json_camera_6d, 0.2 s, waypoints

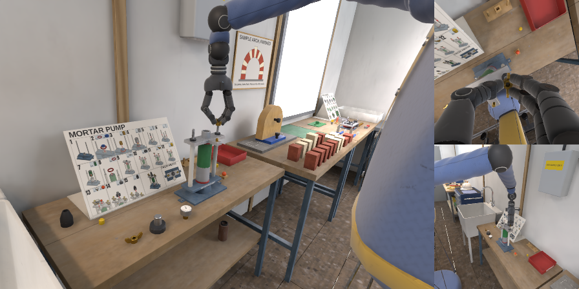R 3 -101 980, -1 93 36, 95 -11 30, 8, tips 0 -17 176, 15 14 177, -15 15 177. Base. Camera 528, 9 -94 -33
{"arm": {"position": [0.003, -0.101, 0.980], "rotation": [-0.316, -0.349, 0.882, 0.949, -0.105, 0.299], "gripper": 0.008, "thumb": [0.000, -0.017, 0.176], "index": [0.015, 0.014, 0.177], "middle": [-0.015, 0.015, 0.177]}, "base": [0.000, 0.000, 0.000]}

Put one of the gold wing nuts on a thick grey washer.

{"arm": {"position": [0.003, -0.101, 0.981], "rotation": [-0.316, -0.349, 0.882, 0.949, -0.105, 0.299], "gripper": 0.000, "thumb": [0.000, -0.008, 0.172], "index": [0.015, 0.007, 0.175], "middle": [-0.015, 0.008, 0.175]}, "base": [0.000, 0.000, 0.000]}
